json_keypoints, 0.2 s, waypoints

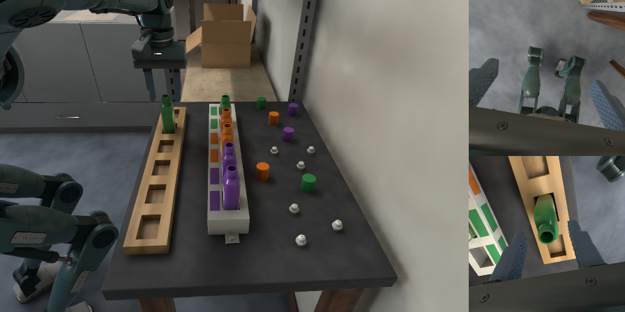R 370 -351 116, 0 0 -100, -73 68 0, 50. L 398 124 319, 0 0 -100, 0 -100 0, 110. Base. Camera 16 -906 420, 59 54 -60, 69 -72 3
{"right": {"points": [370.4, -350.9, 235.9, 395.6, -374.6, 115.8, 344.6, -327.2, 115.9]}, "left": {"points": [397.8, 123.8, 439.3, 398.0, 58.7, 319.4, 397.9, 188.7, 319.3]}, "base": [0.0, 0.0, 0.000]}

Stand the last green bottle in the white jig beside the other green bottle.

{"right": {"points": [370.1, -350.9, 207.9, 390.8, -370.2, 87.9, 349.3, -331.6, 87.9]}, "left": {"points": [397.9, 123.8, 439.4, 398.1, 58.7, 319.4, 397.9, 188.7, 319.3]}, "base": [-0.1, 0.1, 0.000]}
